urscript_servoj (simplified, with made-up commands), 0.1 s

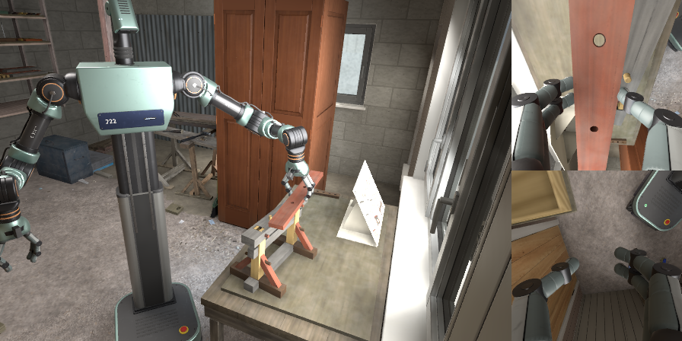R joints 0 32 110 31 -105 -114, 414 -376 252, 2 -3 -100, -57 82 -4, 45, tips 0 -31 146, 12 30 147, -12 30 147. L joints 7 58 94 50 -99 40, 438 551 330, 0 15 -99, -78 -61 -9, 49, tips 0 33 145, 12 -33 146, -12 -33 146. Torso joints 926. Base. Camera 1410 -41 915, -84 36 -40, 38 93 3
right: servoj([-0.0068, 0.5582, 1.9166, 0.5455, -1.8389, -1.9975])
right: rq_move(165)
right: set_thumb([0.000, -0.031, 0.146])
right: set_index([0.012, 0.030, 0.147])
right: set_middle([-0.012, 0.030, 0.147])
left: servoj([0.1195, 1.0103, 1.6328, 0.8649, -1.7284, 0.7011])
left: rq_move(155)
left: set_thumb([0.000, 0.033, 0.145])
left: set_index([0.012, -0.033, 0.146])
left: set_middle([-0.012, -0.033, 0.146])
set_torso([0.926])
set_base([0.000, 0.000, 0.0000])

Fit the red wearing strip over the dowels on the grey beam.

right: servoj([-0.0121, 0.5586, 1.9272, 0.5446, -1.8405, -1.9921])
right: set_thumb([0.000, -0.032, 0.146])
left: servoj([0.1113, 1.0219, 1.6348, 0.8771, -1.7202, 0.7045])
left: rq_move(185)
left: set_thumb([0.000, 0.000, 0.133])
left: set_index([0.012, -0.007, 0.138])
left: set_middle([-0.012, -0.007, 0.139])
set_base([0.010, -0.023, 0.0419])
